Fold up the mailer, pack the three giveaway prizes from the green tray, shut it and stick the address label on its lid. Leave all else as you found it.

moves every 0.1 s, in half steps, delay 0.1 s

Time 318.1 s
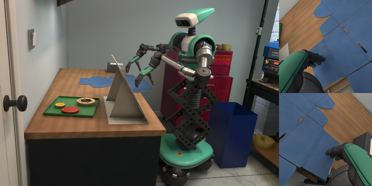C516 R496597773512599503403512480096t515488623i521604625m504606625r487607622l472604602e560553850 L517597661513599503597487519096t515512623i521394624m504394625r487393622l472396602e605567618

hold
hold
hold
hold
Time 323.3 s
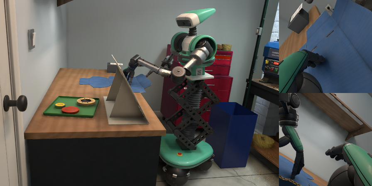C516 R509585734416551482450414489096t514484621i521604625m504606625r487607622l472604602e573586831 L487606703485599498527503404096t514513622i521394624m503392625r488393622l472396602e571573644

R433464486507508464500t502508503e459510461
R424480485506504462500t502508503e452506457
R420492484506504462500t501510503e448502452
R421508485507504464500t502511504e450500451 Lt504492503m502500501
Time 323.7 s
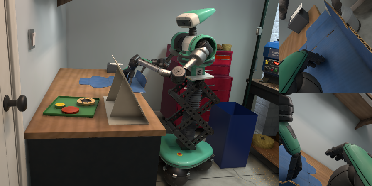C516 R494583731433573488428432487096t515484622i521604625m504606625r487607622l472604602e563587822 L487606703485599498527502404096t514513622i521394624m503392625r488393622l472396602e571573644

R426520487507504466500t502511503e457498456 Lm503500501
R435530489504504472500t502511503e466498463 Lm503501501
R448534491502504476500t502510503e474496469 Lt505493502m503502501
R459536494502504482500
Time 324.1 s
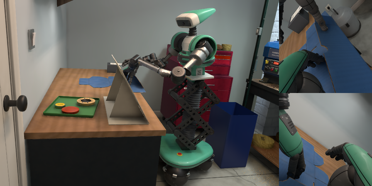C516 R483589729449586492415448487096t515488623i521604625m504606625r487607622l472604602e555587814 L487606703485599498528503404096t515512623i521394624m504391625r488393622l472396602e571573644

R469532496500502489500 Lt505493502
R491518502 Lm502503500
R518492514500498503500t502511503
R540480529500496508500 Lm502504501
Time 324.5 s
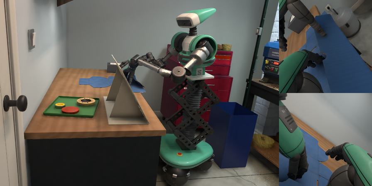C516 R484589730452588492413452487096t517490624i521604625m504606625r487607622l472604602e555586813 L487606703485599498527502404096t514513623i521394624m505392625r487393622l472396602e571573644

R556484543500494511500 Lt506492502m501504501
R561504555498496513500t499502500e550484584 Lt505491502
R554522565498496513500t498500500 Lm500505501
R537526553500496511500t498498499 Lm500505501
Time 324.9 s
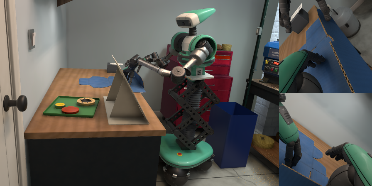C516 R495588740446583490418445485095t517495625i521604625m504606625r487607622l472604602e564583829 L487606703485599498527502404096t515513622i521394624m505392625r487393622l472396602e571573644

R519516526t498496499 Lt506492502
Rt499494498 Lt505493502m500506502
Lt505494501
Rt500496499 Lt505495501m499506502
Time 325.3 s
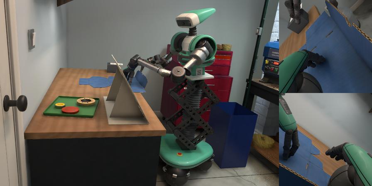C516 R497590744444582489420443484096t515489623i521604625m504606625r487607622l472604602e567581834 L487606703485599498527503404096t515513622i521394624m505392625r487393622l472396602e571573644

Lm499507501
hold
Lt506495501m499508501
hold
hold
Lm500507502
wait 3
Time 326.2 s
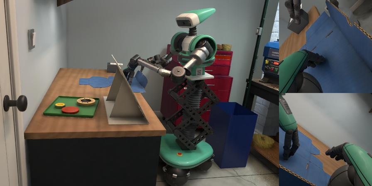C516 R497590744444582489420443484096t515487623i521604625m504606625r487607622l472604602e567581834 L487605703485599498526503404096t515514622i521394624m504393625r488393622l472396602e571573644

hold
hold
hold
Lt506495501
hold
Lm500507501
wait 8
Lm500508502
Lt505495501
hold
hold
hold
hold
Lt504495501
hold
Lm501508501
R497502503499500501500
R499516525493494504500
R499532550486488505500
